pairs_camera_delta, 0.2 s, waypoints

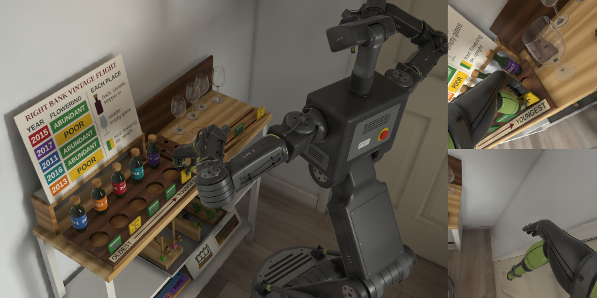R 463 -406 1940, -4 76 65, -35 -62 70, 96, tips 15 -12 123, 21 106 124, 4 106 125, -13 107 122, -28 104 102. L -130 74 1741, -11 81 57, 83 39 -40, 1, tips 14 -39 124, 24 -54 125, 6 -55 125, -10 -43 56, -22 -42 51. Base. Camera 1256, 4 -76 -65

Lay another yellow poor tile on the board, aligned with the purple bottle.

R: position x=+0 y=+0 z=+0 rotation rx=+0.0 ry=+0.0 rz=+0.0 | L: position x=+4 y=+5 z=-1 rotation rx=+3.8 ry=-1.8 rz=+2.3 grip=-1 thumb thumb_x=+2 thumb_y=-14 thumb_z=-5 index index_x=-2 index_y=+7 index_z=-2 middle middle_x=+0 middle_y=+7 middle_z=-3 ring ring_x=+0 ring_y=+1 ring_z=+0 little little_x=+0 little_y=+0 little_z=+0 | base forward=+0 left=+0 turn_left=+0.0
